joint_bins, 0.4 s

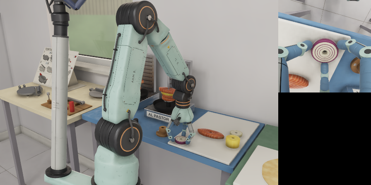R joints 20 2 133 7 35 -90, 289 -108 27, 1 1 -100, 43 90 1, 55, tips 0 -35 146, 31 18 146, -31 18 147. Torso joints 194. Base. Camera -677 -420 580, 84 45 -32, 46 -89 -2

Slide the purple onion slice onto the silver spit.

128 124 126 127 134 130 64 128 134 127 120 124 126 136 124 126 128 128 128 128
